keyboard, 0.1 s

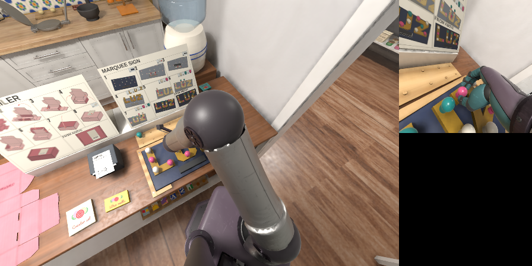R -30 662 421, 14 94 30, 50 -33 80, 22, tips 16 28 124, 24 65 125, 6 64 125, -10 43 56, -22 42 51. Base. Camera 718, 0 86 51, 100 0 0

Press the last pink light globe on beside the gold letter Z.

> r2 z9 thumb -1 -2 0 index 0 2 0 middle 0 2 0 ring 0 -2 4 little 0 -2 2
